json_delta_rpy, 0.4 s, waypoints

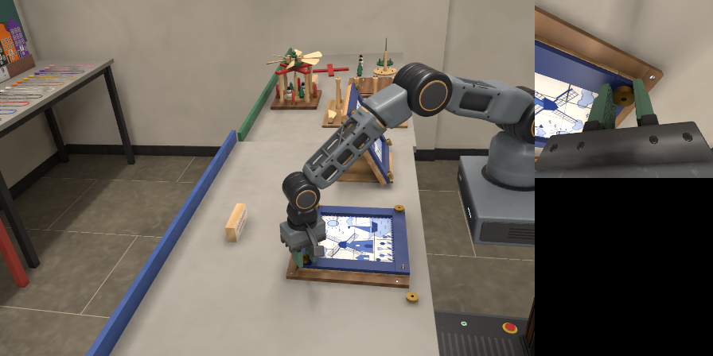R 570 268 42, 1 0 -100, 78 62 1, 26. Base. Camera 406 1129 775, 23 -84 -50, -97 -21 -9

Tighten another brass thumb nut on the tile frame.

{"arm": {"position": {"x": 0.1, "y": 0.2, "z": 0.0}, "rotation": {"roll": 0.5, "pitch": -0.1, "yaw": -55.5}, "grip": 0.25}, "base": {"forward": -0.1, "left": 0.0, "turn_left": 0.0}}
